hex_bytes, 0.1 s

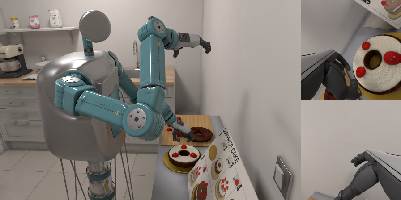R 146 156 881, 22 62 76, 97 -20 -12, 96, tips 15 -12 123, 21 106 124, 4 106 125. L 146 649 1042, 6 98 20, -97 2 23, 18, tips 17 -24 107, 17 -69 108, 6 -43 67. Base. Camera 716, -1 37 93, 100 4 0

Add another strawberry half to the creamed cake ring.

80080080080080080000080080080080080080080080080074585481881A8338EACE480080080080080080080080281E800800800
